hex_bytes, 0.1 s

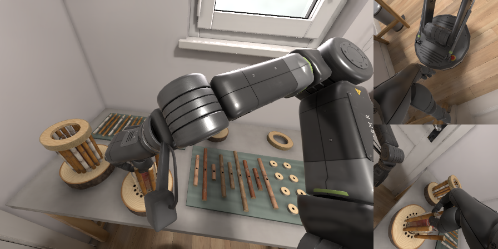R -98 284 165, -3 98 20, -100 -4 8, 1, tips 16 35 124, 17 57 125, 7 45 63, -10 43 56, -22 42 51. L -298 632 -64, -48 88 -4, -88 -48 2, 96, tips 15 12 123, 21 -106 124, 4 -106 125, -13 -107 122, -28 -104 102. Base. Head -24 32. Camera 1271, 4 65 76, 100 -7 0

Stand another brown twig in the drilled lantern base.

80480C80D800800800FED800800800800800800800800800800800800800800800800800800800800800000800800800800800800800800800800800800800800800800800800800800
